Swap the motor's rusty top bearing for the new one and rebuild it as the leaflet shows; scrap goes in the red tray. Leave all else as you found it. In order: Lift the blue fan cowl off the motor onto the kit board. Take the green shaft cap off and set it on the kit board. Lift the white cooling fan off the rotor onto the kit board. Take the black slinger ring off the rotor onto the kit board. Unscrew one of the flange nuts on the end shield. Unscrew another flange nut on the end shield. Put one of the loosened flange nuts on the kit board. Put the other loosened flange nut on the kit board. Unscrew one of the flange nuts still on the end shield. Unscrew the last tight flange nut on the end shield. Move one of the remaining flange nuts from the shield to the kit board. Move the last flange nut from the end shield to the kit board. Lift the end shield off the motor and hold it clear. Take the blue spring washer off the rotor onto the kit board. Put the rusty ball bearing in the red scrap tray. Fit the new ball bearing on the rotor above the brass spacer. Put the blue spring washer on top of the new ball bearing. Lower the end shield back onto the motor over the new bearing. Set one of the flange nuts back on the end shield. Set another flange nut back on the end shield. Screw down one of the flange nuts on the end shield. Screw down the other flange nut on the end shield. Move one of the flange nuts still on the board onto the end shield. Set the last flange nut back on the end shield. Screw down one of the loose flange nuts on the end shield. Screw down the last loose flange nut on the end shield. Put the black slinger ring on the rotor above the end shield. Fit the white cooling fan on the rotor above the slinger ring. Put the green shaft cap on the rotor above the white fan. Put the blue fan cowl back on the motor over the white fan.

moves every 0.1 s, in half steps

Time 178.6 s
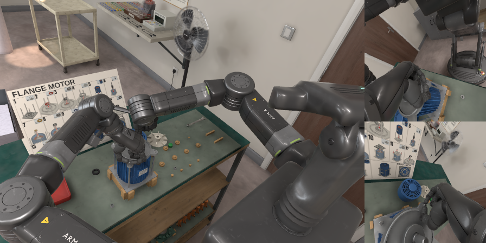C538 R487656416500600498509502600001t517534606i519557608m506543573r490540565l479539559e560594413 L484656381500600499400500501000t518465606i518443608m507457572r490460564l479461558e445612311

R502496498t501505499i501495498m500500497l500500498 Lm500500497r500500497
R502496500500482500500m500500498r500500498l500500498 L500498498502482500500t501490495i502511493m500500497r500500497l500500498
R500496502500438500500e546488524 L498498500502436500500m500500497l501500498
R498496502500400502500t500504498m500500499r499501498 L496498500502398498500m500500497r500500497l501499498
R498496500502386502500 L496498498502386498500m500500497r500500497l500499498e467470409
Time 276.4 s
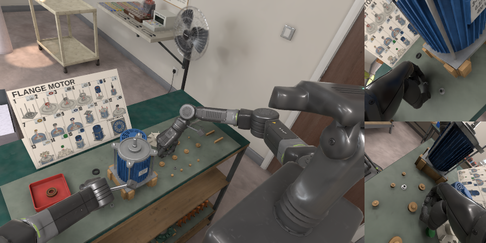C538 R516699434500600500424500435001t518535606i518558608m506544570r490540563l479539557e601630424 L460699372500600500543500409000t517465606i519444607m506457571r490460563l478461557e438618285

R500496500r500501498l500501498 L500496498r500499498
R500488498 L500488498
R500478498e500484504 L502480498t500498499m500500499
R502470498 L502472498i500502499
R502468498 L502470498
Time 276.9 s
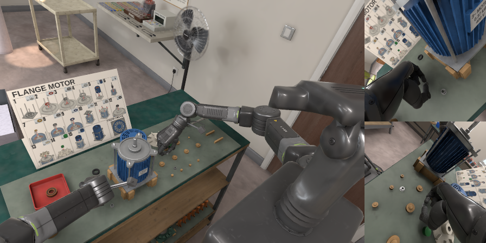C538 R516695434500600500424500435001t518535606i518558608m506544569r490541561l479540555e601627425 L460695372500600500543500410000t517465606i519444607m506457568r490459561l479460555e437616284

R502480498 L500478500
R500490498 L500488500
hold
hold
hold
R498488498500496500500 L504490498500496500500e500492504
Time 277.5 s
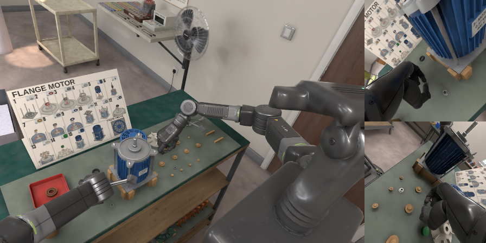C538 R516693434500600500424500435001t518535606i518558608m506544569r490541561l479540555e602626425 L459693372500600500543500410000t517465606i519444607m506457568r490459561l479460555e437615284

R494478496500494500500 L506480498500490500500e500488506
R491466493500490500500 L508466501502484500500e501486510
R489458489500486500500 L510458501500480502500
R483446487502482500500 L514448501500474500500
R479438486500480500500 L514442503500470500500
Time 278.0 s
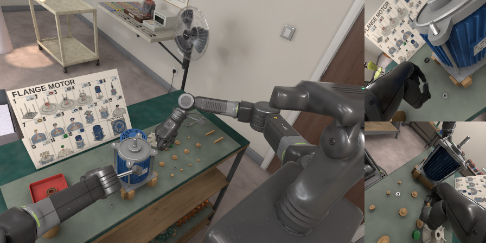C538 R513685432500600500431500428001t518535606i518558608m506544569r490541561l479540555e598623426 L461685373500600500556500417000t517465606i519444607m506457568r490459561l479460555e437611286

R477428484500478500500 L516436505500470500500
R475422482500476500500e458464501 L516436503500468500500e505468533
R475420482500476500500i500498500e458460499 L516438503500468500500
R473420482500476500500i500499500e452462496 L514436503498468502500
R477436482500480500500t500503501i500496501m500500506r500499505l500499504 L514446501498476500500
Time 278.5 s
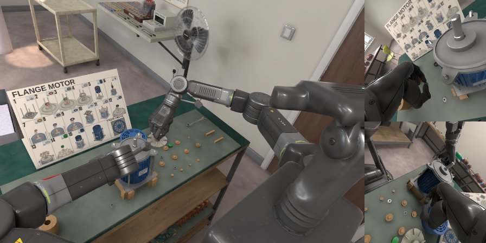C538 R507665428499600500447500415000t518537605i519555607m506543568r490541561l479540555e589614425 L465669374500600500577500436000t517465606i519444607m506457568r490459561l479460555e439604294

R487466489 L508470501500488500500
R498490496t500503501r500500504l500499504 L502490498500496500500
Rt500504500
Rt500502500
R502506498500502500500t500499500i500499499 L502496498500498500500
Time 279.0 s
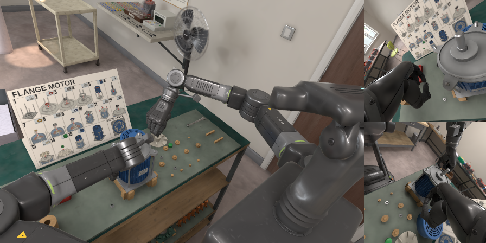C538 R505661427499600500451500413000t518541607i519553609m506543574r490540566l479539560e586612425 L466665374500600500580500441000t517465606i519444607m506457568r490459561l479460555e440602296

R506528500500510500500t500496500i500502499 L504488498500494500500
R512554503500518500500t500493501i499507499 L506480500500490500500
R517578507500524500500t500493500i499509500 L510470503500486500500
R519590508500528500500e536538501 L514460503500480500500
R519590508500528500500e530534500 L518450503500476500500
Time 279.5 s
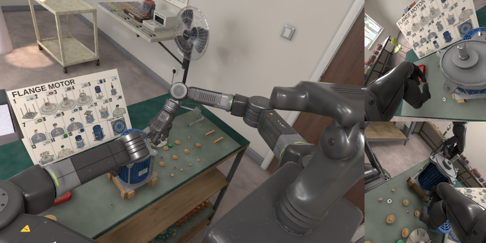C538 R508677428500600500438500422004t517533607i518561608m506543574r490540566l479539560e592620426 L468659375500600500586500449000t517465606i519444607m506457568r490459561l479460555e441599299

R517576507500526500500 L520446504500474500500
R514560505500520500500 L524450506500472500500
R510542503502514500500 L529460508498470500500e526474548
R504520500 L537476511498470500500e534468555
L541488511500470502500e540460555
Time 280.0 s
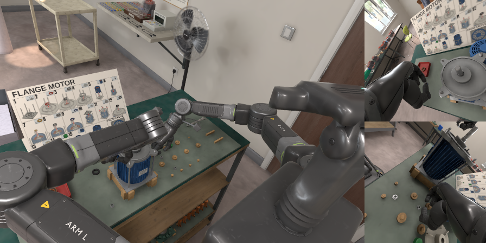C538 R511691430500600500426500433005t517532607i518562608m506543574r490540566l479539560e597625425 L474649377501600500596499473000t517465606i519444607m506457568r490459561l479460555e447592310

L541504511500472502500e544466556
L537512511500474500500e542472549
L529514508500480500500e533484539
L520510504500486500500e522492526
L508506499e511498513
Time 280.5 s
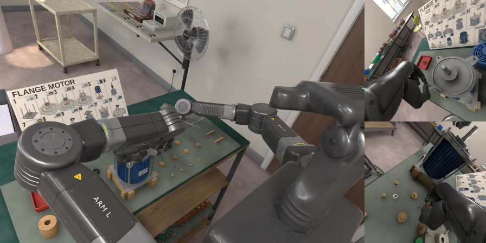C538 R511691430500600500426500433005t517532607i518562608m506543574r490540566l479539560e597625425 L483652380499600500600500493000t517465606i519444607m506457568r490459561l479460555e456586322

hold
hold
hold
R500510496
R500522496
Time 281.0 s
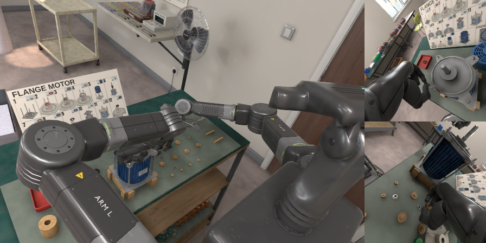C538 R511692430500600500426500433005t517532607i518562608m506543574r490540566l479539560e597626425 L483652380500600500600500493000t517465606i519444607m506457568r490459561l479460555e457586322

R500532496
R500532496
R500526494
R500520494
R500510496
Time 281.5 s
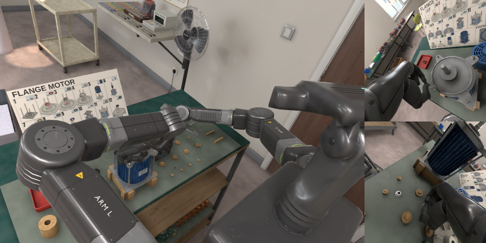C538 R511699430500600500426500432005t517532607i518562608m506543574r490540566l479539560e596630424 L483652380500600500600500493000t517465606i519444607m506457568r490459561l479460555e457586322

hold
hold
R500496498t500503500i500498500
R500492498t500505500i500495500
hold
